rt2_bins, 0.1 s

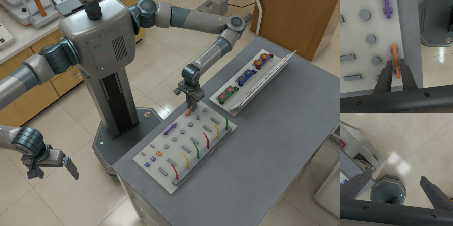R 503 -469 266, 0 1 -100, -64 -77 0, 128. L 439 221 34, 0 0 -100, -99 -16 0, 20. Base. Camera 1179 -359 1316, -50 30 -81, 59 80 -7

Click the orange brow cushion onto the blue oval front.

0 128 128 128 128 128 128 0 128 128 128 128 128 128 214 128 128 128
